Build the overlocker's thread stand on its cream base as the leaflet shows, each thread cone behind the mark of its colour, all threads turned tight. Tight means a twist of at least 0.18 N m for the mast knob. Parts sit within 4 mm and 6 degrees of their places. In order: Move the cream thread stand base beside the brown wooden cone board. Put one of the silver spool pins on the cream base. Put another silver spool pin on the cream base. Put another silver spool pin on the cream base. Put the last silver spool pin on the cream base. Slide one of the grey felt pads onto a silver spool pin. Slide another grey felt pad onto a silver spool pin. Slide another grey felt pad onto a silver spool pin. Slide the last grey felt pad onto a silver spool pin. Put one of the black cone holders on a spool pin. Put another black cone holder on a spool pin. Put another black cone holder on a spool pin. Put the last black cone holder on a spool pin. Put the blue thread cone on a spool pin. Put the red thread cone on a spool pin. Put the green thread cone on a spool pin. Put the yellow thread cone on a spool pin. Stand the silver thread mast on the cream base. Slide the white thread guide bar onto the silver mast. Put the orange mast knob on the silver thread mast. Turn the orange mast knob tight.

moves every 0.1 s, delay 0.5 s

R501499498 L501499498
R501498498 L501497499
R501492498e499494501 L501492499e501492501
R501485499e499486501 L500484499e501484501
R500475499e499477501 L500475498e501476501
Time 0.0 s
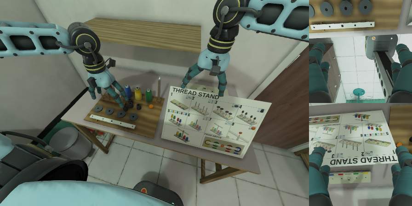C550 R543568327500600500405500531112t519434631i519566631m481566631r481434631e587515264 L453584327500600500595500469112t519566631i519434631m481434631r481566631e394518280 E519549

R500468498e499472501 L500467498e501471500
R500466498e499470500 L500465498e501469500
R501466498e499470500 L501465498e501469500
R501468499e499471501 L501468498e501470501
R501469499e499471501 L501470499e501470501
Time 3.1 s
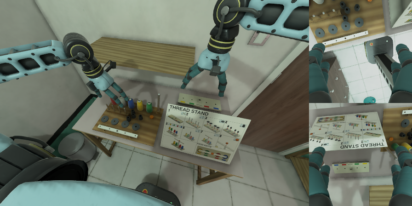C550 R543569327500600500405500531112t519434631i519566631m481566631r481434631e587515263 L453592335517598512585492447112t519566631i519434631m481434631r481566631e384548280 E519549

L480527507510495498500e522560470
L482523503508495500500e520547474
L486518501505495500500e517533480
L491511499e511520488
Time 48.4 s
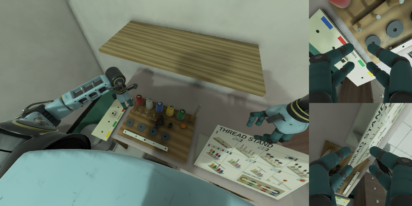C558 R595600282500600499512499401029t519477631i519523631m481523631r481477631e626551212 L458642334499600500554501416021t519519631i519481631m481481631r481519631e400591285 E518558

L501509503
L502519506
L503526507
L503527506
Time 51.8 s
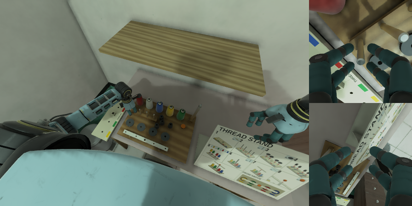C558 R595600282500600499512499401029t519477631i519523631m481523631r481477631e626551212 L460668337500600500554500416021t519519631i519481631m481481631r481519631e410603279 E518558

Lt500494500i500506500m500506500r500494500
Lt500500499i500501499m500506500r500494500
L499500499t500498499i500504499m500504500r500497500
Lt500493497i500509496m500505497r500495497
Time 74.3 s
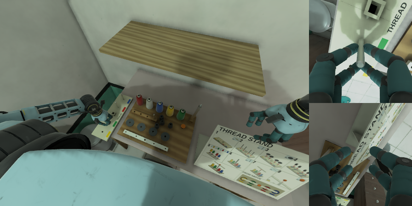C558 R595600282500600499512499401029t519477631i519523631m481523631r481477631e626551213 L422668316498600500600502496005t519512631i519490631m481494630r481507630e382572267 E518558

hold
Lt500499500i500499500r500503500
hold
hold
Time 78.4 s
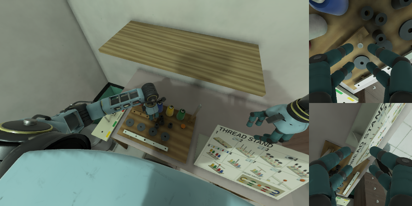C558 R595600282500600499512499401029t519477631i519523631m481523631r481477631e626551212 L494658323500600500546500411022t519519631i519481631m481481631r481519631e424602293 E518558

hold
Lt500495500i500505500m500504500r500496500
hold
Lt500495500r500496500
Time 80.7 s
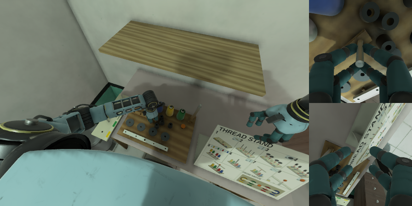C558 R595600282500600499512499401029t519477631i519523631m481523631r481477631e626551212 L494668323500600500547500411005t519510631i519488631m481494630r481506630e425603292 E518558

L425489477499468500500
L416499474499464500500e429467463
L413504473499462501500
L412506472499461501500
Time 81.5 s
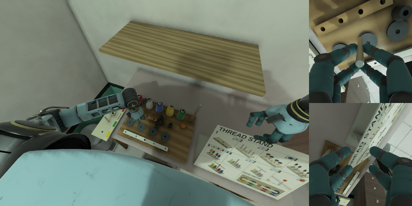C558 R595600282500600499512499401029t519477631i519523631m481523631r481477631e626551212 L471656316501600500575499434005t519510631i519488631m481494630r481506630e404596284 E518558

L421505475499465500500
L435508480499471500500
L452511485500478500500
L471510491
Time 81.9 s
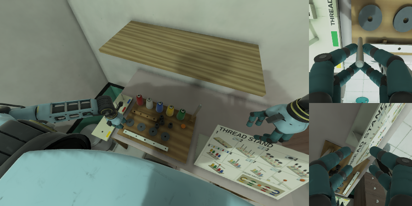C558 R595600282500600499512499401029t519477631i519523631m481523631r481477631e627551213 L441659307501600501597499475005t519510631i519488631m481494630r481506630e382565276 E518558

hold
hold
hold
hold
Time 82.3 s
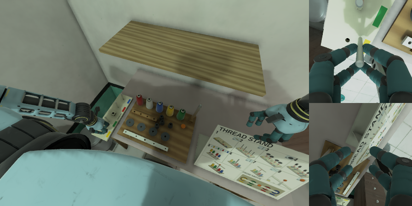C558 R595600282500600499512499401029t519477631i519523631m481523631r481477631e626551213 L420662300501600500600499508005t519510631i519488631m481494630r481506630e384541282 E518558

hold
hold
hold
L500502498
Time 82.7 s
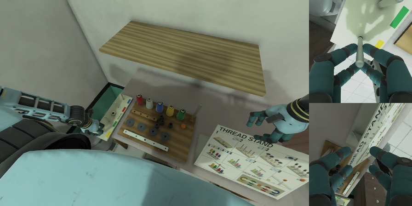C558 R595600282500600499512499401029t519477631i519523631m481523631r481477631e627551213 L416664299501600500599499513005t519510631i519488631m481494630r481506630e384541283 E518558

L501504498
L501506498
L500506499
L500504499
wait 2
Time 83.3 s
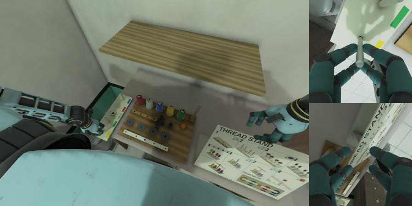C558 R595600282500600499512499401029t519477631i519523631m481523631r481477631e626551213 L416664299501600500599499513005t519510631i519488631m481494630r481506630e384541282 E518558

hold
hold
hold
L500505499
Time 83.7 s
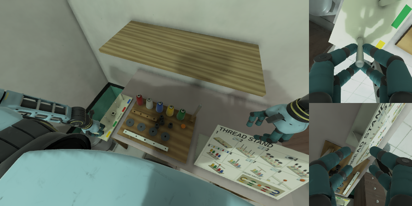C558 R595600282500600499512499401029t519477631i519523631m481523631r481477631e626551213 L416666299501600500599499513005t519510631i519488631m481494630r481506630e383544282 E518558

L500510499t500496499i500508497m500506498r500494498
L500511499t500499499i500503499m500502499r500498499
Lt500501500i500499500m500499500r500501500
Lt500503500i500497500m500497500r500503500
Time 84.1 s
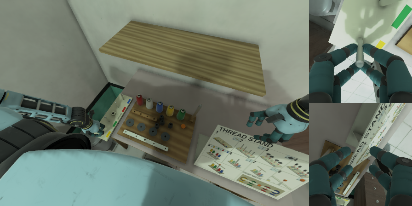C558 R595600282500600499512499401029t519477631i519523631m481523631r481477631e626551213 L416666299501600500599499513005t519510631i519488631m481494630r481506630e383544282 E518558

Lt500505500i500495500m500495500r500505500
Lt500508500i500492500m500491500r500509500
Lt500505500i500496500r500509500
hold
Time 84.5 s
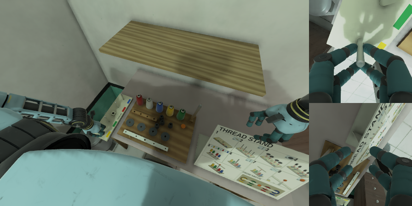C558 R595600282500600499512499401029t519477631i519523631m481523631r481477631e626551213 L416669299501600500599499513007t519511631i519488631m481493630r481506630e382547280 E518558

Lm500497501r500504501
Lm500498501
hold
hold
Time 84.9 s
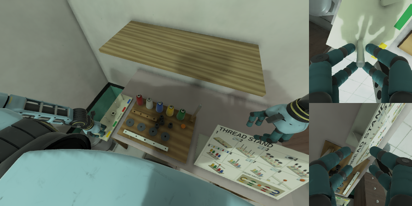C558 R595600282500600499512499401029t519477631i519523631m481523631r481477631e626551213 L416669299501600500599499513020t519518631i519482631m481486630r481514630e382548280 E518558

L500486499
L500471499t500506500i500494500m500494500r500506500
L504453499500502500500t500518500i500483500m500482500r500518500
L513446498499504500500t500518500i500482500m500481500r500518500
L533460496499512500500
L554482495499520500500
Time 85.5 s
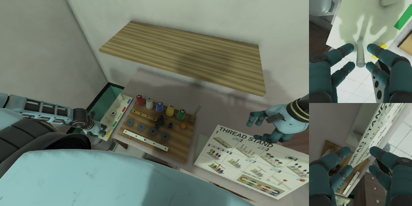C558 R595600282500600499512499401029t519477631i519523631m481523631r481477631e626551213 L416669299501600500599499513020t519518631i519482631m481482631r481518631e382547281 E518558

L568505501500526500500
L570519511501529500500e480619466
L565525525501529500500e495640458
L561527537501529499500
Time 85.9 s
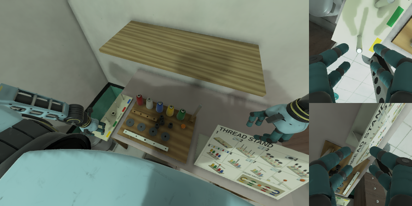C558 R595600282500600499512499401029t519477631i519523631m481523631r481477631e627551213 L418656299500600500599500511050t519534631i519467631m481467632r481532632e387531284 E518558

L557527547500529499500
R501500499 L551526552500528499500
L539525545500523500500
L526524532501517500500
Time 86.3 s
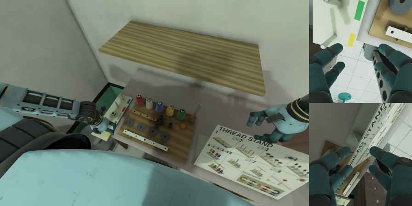C558 R595600282500600499512499401029t519477631i519523631m481523631r481477631e626551213 L437657300500600500599500485057t519537631i519463631m481463631r481536631e381559277 E518558

L513518518
L505510508
hold
L500501500
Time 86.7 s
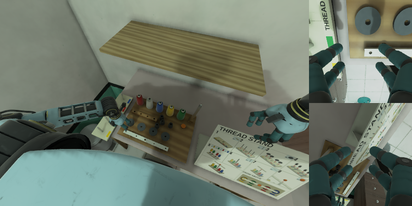C558 R595600282500600499512499401029t519477631i519523631m481523631r481477631e626551213 L453665314500600499590499457057t519537631i519463631m481463631r481536631e393589276 E518558

hold
hold
hold
L499508499
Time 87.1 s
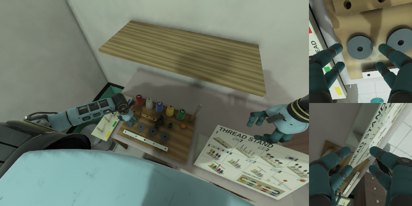C559 R595600281500600499512499401029t519477631i519523631m481523631r481477631e626551212 L457670320500600499585500447057t519537631i519463631m481463631r481536631e398594277 E518558

L499517499
L499522499
L499521500
L500514500
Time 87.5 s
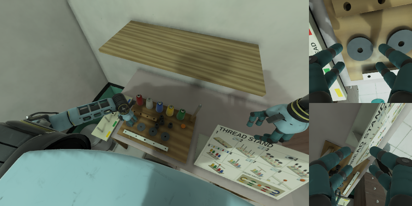C558 R595600282500600499512499401029t519477631i519523631m481523631r481477631e626551212 L458670321500600500585500447057t519537631i519463631m481463631r481536631e398594278 E518558

L500508499
hold
Lt500495500i500505500m500505500r500495500
hold
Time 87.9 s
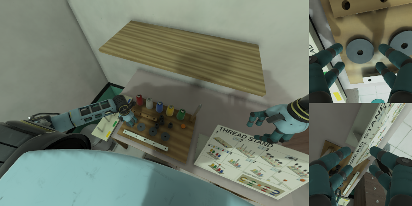C558 R595600282500600499512499401029t519477631i519523631m481523631r481477631e626551213 L458674321500600500585500447057t519537631i519463631m481463631r481536631e399595277 E518558

Lt500495500i500505500r500495500
Lt500495500i500505500m500505500r500495500
Lt500495500i500505500m500505500r500495500
Lt500495500i500505500m500505500r500495500
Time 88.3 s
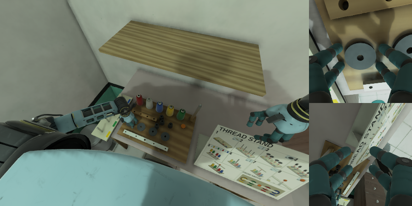C558 R595600282500600499512499401029t519477631i519523631m481523631r481477631e626551213 L458678321500600500585500447057t519537631i519463631m481463631r481536631e400596277 E518558

Lt500495500i500505500m500505500r500495500
Lt500495500i500505500m500505500r500495500
Lt500501500i500499500m500505500r500494500
Lt500501500m500505500
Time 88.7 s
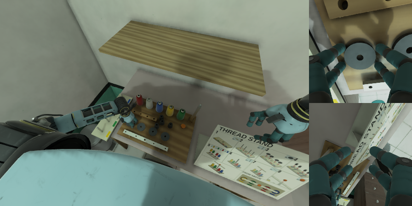C558 R595600282500600499512499401029t519477631i519523631m481523631r481477631e626551213 L458678321500600500585500447045t519531631i519469631m481466631r481534631e400596277 E518558

Lm500506500r500494500
Lm500501500
Lt500499499i500501499m500502499r500498499
Lt500495499i500507499m500507498r500493498
Lt500492498i500512498m500513497r500488497
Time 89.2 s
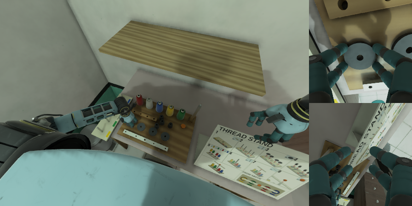C558 R595600282500600499512499401029t519477631i519523631m481523631r481477631e626551213 L458677321500600500585500447041t519528631i519470631m481470632r481529632e400596277 E518558

Lt500491498i500514497m500515497r500485496
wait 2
L499485500
L498468502
L495448512500499500500
L490437523500497500500
L483441542500495500500e494481517
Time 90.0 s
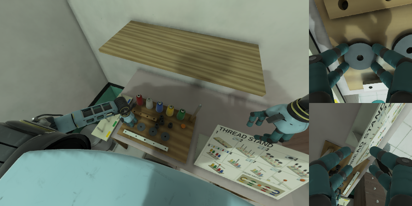C558 R595600282500600499512499401029t519477631i519523631m481523631r481477631e626551213 L458678321500600500585500447037t519526631i519473631m481472631r481527631e400596277 E518558

L477453558499494500500e503488520
L472469571499492500500
L470481578500492500500
L470488579500491500500
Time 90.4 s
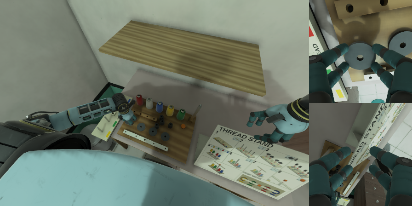C558 R595600282500600499512499401029t519477631i519523631m481523631r481477631e626551213 L457666323500600500585500448036t519526631i519473631m481472631r481527631e397592279 E518558

L471493576501492500500
L477499561501493500500
L483506544501495500500
L490507525
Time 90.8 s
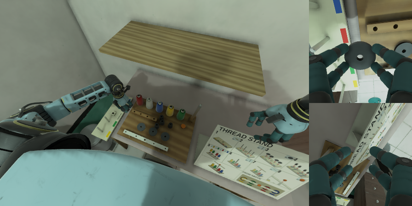C558 R595600282500600499512499401029t519477631i519523631m481523631r481477631e626551213 L449654343500600499589499454036t519526631i519473631m481472631r481527631e399589286 E518558

hold
hold
L499501500
hold
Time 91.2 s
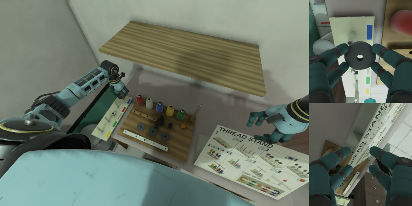C559 R595600281500600499512499401029t519477631i519523631m481523631r481477631e626551212 L442653363501600499592499461036t519526631i519473631m481472631r481527631e407589295 E518558

hold
hold
hold
L500502499
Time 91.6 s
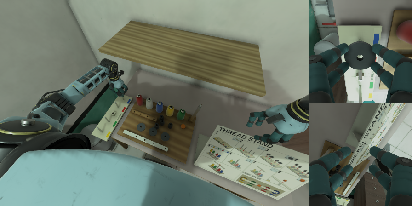C559 R595600281500600499512499401029t519477631i519523631m481523631r481477631e626551212 L440655366501600500593499462036t519526631i519473631m481472631r481527631e409589297 E518558

L500504499
L500506499
L500506499
hold
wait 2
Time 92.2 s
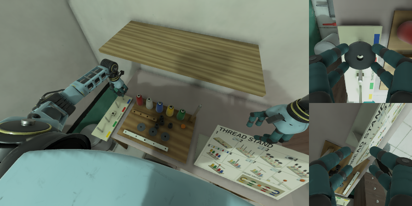C559 R595600281500600499512499401029t519477631i519523631m481523631r481477631e626551212 L440655366501600500593499462036t519526631i519473631m481472631r481527631e409589297 E518558

hold
L499511499
L499523499
L499536499
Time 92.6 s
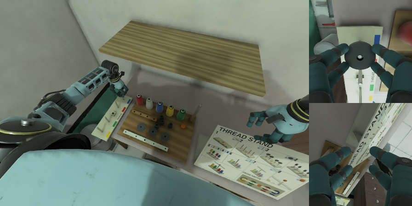C559 R595600281500600499512499401029t519477631i519523631m481523631r481477631e626551212 L440657366501600500593499462036t519526631i519473631m481472631r481527631e410590297 E518558

L500542499
L500540499
L500533498t500494499i500509498m500510498r500490498
L500521499t500498500i500503500m500503500r500497500
Lt500501500i500499500m500499500r500501500
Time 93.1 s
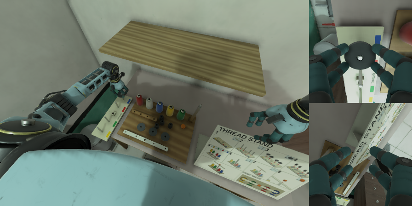C559 R595600281500600499512499401029t519477631i519523631m481523631r481477631e626551212 L440661366501600500593499462036t519526631i519473631m481472631r481527631e412591297 E518558

Lt500503500i500497500m500497500r500503500
Lt500505500i500495500m500495500r500505500
Lt500507500i500493500m500494500r500506500
L499500499i500493500m500493500
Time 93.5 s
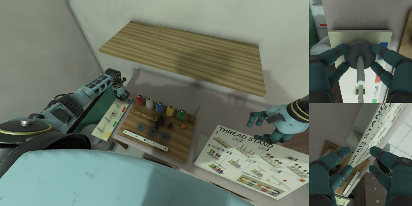C559 R595600281500600499512499401029t519477631i519523631m481523631r481477631e626551212 L440673366501600499593499462037t519526631i519473631m481472631r481527631e417594297 E518558

Lt500503500i500493500m500493500r500502500
Lm500493500r500501500
hold
L499500499
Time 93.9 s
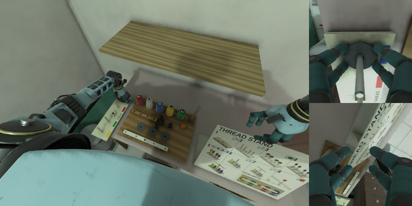C558 R595600282500600499512499401029t519477631i519523631m481523631r481477631e626551212 L440674366500600500593499462044t519530631i519470631m481470631r481531631e417594298 E518558

hold
Lm500500501
Li500500501m500501501
Lm500502500
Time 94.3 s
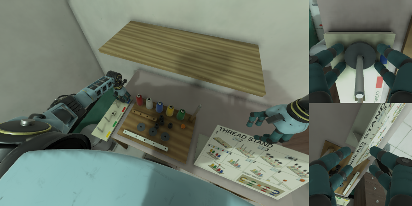C559 R595600281500600499512499401029t519477631i519523631m481523631r481477631e626551212 L440674366500600500593499462054t519534631i519464631m481463631r481534631e417594297 E518558

L500498499i500502500m500502500
L500485499i500503500m500503500e495500498
L500468498m500503500
L503447494
L507435486500501500500t500503500i500498500m500499500r500503500
L519439469500504500500m500498500
L531452452500507500500
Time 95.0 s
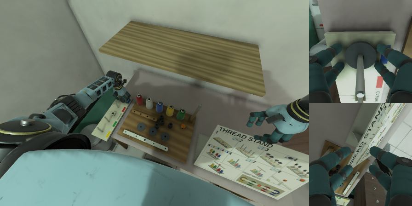C559 R595600281500600499512499401029t519477631i519523631m481523631r481477631e626551212 L440674366500600500593500462054t519534631i519464631m481463631r481534631e417594297 E518558

L542474437499509500500e480500480
L548492428499510500500e488507479
L551505424498510500500
L551510423498510500500
